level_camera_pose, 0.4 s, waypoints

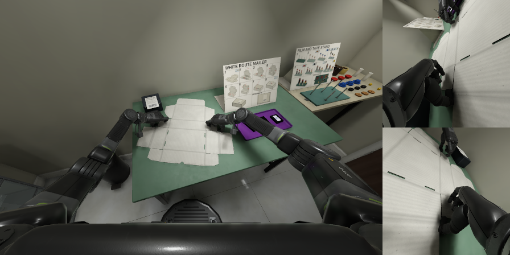R 142 643 489, -12 99 11, -89 -15 42, 26, tips 16 18 107, 16 75 108, 6 44 74, -10 40 66, -21 39 60. L -194 637 529, 11 92 37, -92 23 -32, 26, tips 15 -18 107, 16 -75 108, 6 -43 74, -10 -40 66, -21 -39 60. Base. Head 0 52. Camera 643, 0 79 62, 100 0 0
R536661372488599511411485542026t500500500i500500500m500500500r500500500l500500500 L451659382511592537408523468026t500500500i500500500m500500500r500500500l500500500 B500500500 E500500

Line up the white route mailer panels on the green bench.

R539661367487599510408484535026t501500500m500500499r500500501 L455659370509592537411524461025t501499500m500500499l501500500 E501500
